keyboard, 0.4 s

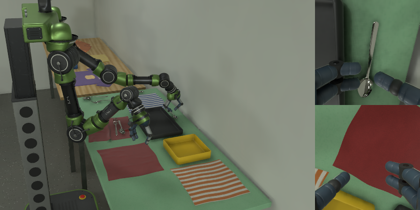R -56 861 1426, 0 100 0, -82 0 57, 53, tips 0 -35 145, 12 35 146, -12 35 146. L 130 980 1994, 0 100 0, 94 0 35, 17, tips 0 17 128, 12 -17 130, -12 -17 130. Base. Camera 1014, 1 43 90, 100 -3 0

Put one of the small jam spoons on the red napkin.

R> x1 L> d1 f3 w1 x4 thumb 0 -2 1 index 0 2 -1 middle 0 2 -1
